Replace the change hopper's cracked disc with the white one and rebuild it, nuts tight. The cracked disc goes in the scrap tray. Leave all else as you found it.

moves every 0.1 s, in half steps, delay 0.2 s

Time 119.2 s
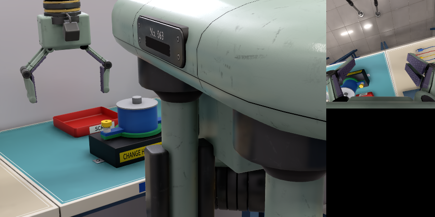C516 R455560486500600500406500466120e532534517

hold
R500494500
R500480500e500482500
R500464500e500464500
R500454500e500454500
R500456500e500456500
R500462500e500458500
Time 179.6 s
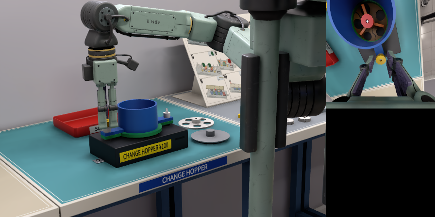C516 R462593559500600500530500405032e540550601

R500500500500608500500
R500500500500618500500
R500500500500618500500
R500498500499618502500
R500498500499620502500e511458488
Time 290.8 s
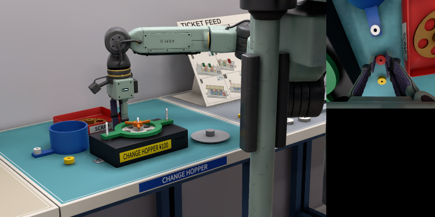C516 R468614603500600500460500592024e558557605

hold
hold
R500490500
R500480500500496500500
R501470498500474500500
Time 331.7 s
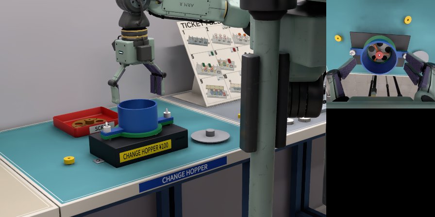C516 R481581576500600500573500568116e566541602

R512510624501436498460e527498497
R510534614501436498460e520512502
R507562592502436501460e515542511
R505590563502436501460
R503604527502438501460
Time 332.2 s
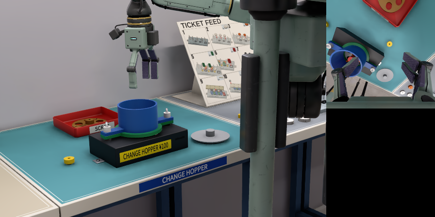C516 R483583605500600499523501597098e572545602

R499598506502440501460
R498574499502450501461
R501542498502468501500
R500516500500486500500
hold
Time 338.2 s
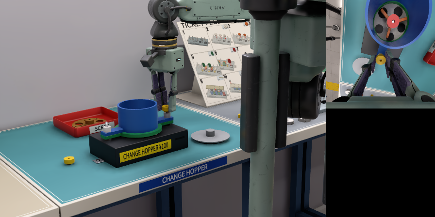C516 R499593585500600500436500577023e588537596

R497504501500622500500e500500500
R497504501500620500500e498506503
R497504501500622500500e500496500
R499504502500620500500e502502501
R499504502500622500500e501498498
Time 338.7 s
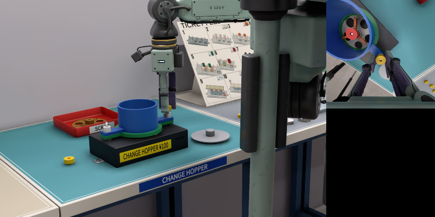C516 R499593585500600500540500592023e588536596

R499504502500618500500e499504502
R499504502500618500500e501506503
R499504502500618500500e497502501
R499504502500622500500e501498498
R500504500500622500500e501498498
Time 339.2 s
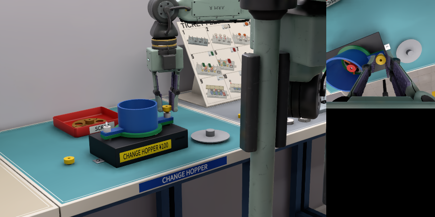C516 R499593585500600500600500504023e588537597

R500504500500620500500
R500504500500612500500e503462483
R500504500500570500500
R500504500500526500500
hold
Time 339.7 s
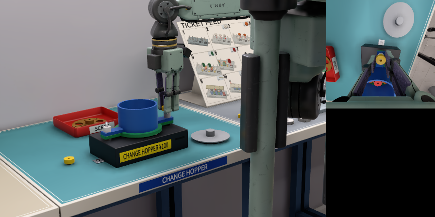C516 R499593585500600500554500416023e589531594

hold
R500504500500500500510
R500504500500500500508
hold
hold
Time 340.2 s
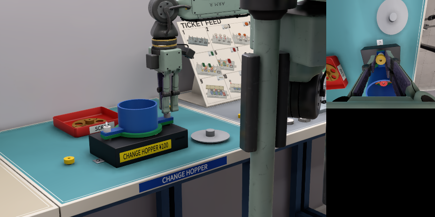C516 R499593585500600500549499413026e589531594

R500498500502492501500
R498498499502450501500
R498498499500406500500
R500500500498386499500e493554524
R500500500500382500500
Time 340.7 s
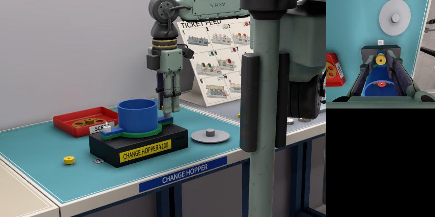C516 R499593585500600500570500428032e589535596

R500500500500378500500
R500500500501382498500e487548518
R500500500501380498500e492524509
R500502500500380500500e496508502
R500500500500378500500e501494498
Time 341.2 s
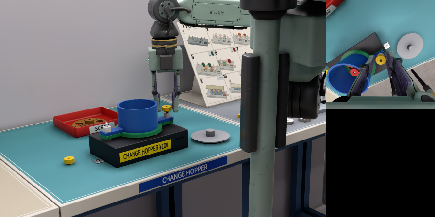C516 R499593585500600500595500530032e586547600

R500500500500380500500e500500500
R500500500500380500500e501496498
R500500500500382500500e502504501
R500500500500378500500e501496498
R500500500500380500500e500500500
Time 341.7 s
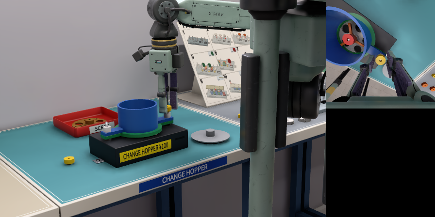C516 R499593585500600500514500599032e586547600

R500500500500382500500e503498499
R500500500500382500500e499506502
R500500500500380500500e498498499
R500500500500378500500e500500500
R500500500500382500500e501494498
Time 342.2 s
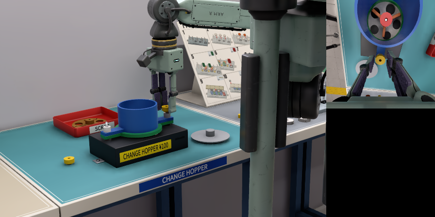C516 R499593585500600500416500555032e587547600

R500502500500380500500e497504501
R500500500501382498500e500498500
R500500500500388500468e496500500
R500500500500432500500
R500500500500474500500
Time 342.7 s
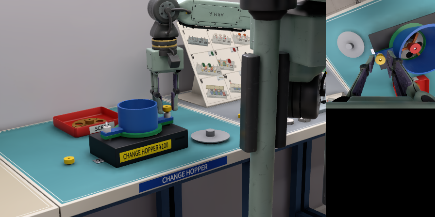C516 R499593585500600500414500449032e587547600

hold
hold
hold
hold
hold
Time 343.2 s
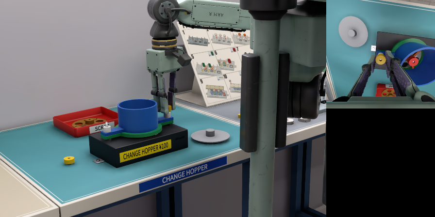C516 R499593585500600500426500433024e586547600

R498500499500508500500
R498500499500550500500
R498500499500594500500
R498500499500618500500
R498500499500620500500e507446479
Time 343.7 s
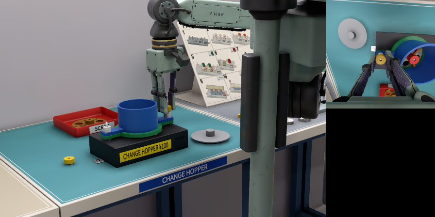C516 R499593585500600500412500453023e587543599

R498500499500620500500e505468487
R498500499500620500500e501486494
R498500499500622500500e499502502
R498500499500620500500e499502502
R498500499500620500500e499502502
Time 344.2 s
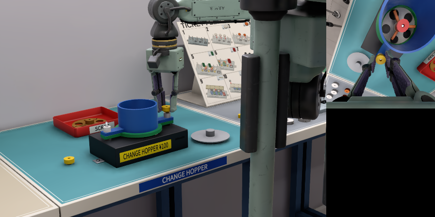C516 R499593585500600500419500559023e588537596

R497500501502622501500e498506503
R497500501502620501500e498498499
R497500501500620500500e501496498
R497500501502622501500e499492497
R497500501502620501500e499504502
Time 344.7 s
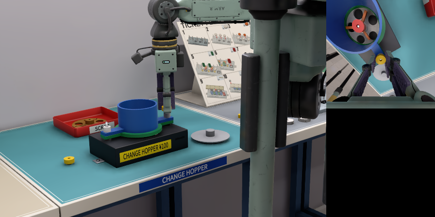C516 R499593585500600500518500598023e588537596

R497500501502622501500e500500500
R499500502502620501500e497502501
R499500502502622501500e499502502
R499500502500620500500e500498500
R499500502500620500500e499504502
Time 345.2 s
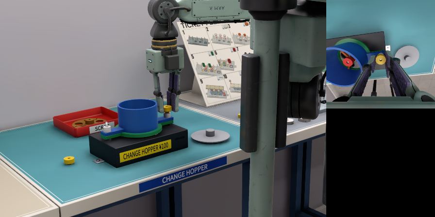C516 R499593585500600500593500537023e588537597

R499500502502618501500e499496497
R499500502500620500500
R500500500500612500500
R500500500500570500500
R500500500500526500500e498492496
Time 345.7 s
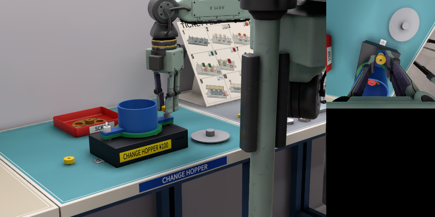C516 R499593585500600500573500432023e588535596

hold
hold
R500500500500500500510
R500500500500500500509
hold
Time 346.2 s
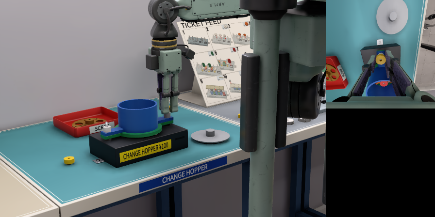C516 R499593585500600500549500413023e589531594

hold
R500500500500490500500
R500500500500450500500
R500500500500406500500
R500500500501386498500e493552524
